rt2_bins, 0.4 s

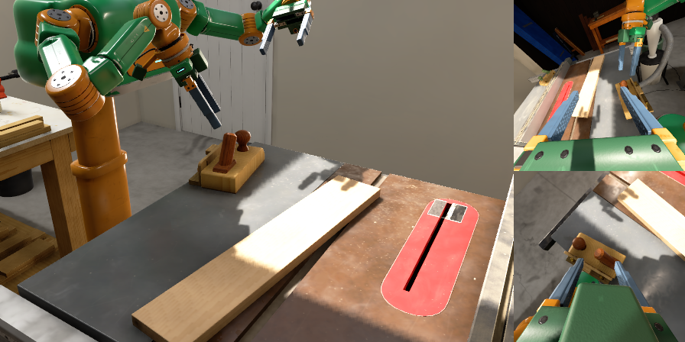R 341 -36 151, 30 37 -88, 59 -80 -14, 60. L 390 154 269, 26 -87 -43, -95 -13 -30, 80. Camera 897 -774 465, -47 77 -43, 85 53 0

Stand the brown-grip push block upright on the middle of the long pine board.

0 127 135 125 91 104 170 64 128 128 128 128 128 128 0
